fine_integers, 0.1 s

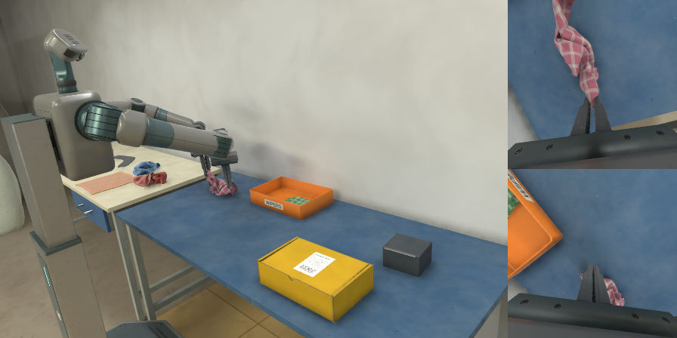R 702 7 90, 12 7 -99, -72 69 -4, 2. L 733 245 90, 5 0 -100, -98 17 -5, 10. Base. Camera -361 -1502 751, 60 74 -31, 75 -66 -11
70213,678,9015,-11827,27614,281,203,73304,24463,9022,-20020,23749,-519,998,0,0,0

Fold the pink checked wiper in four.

69242,-722,12703,-13407,26881,-144,424,71994,23575,12787,-20257,23399,-751,514,2,-21,1
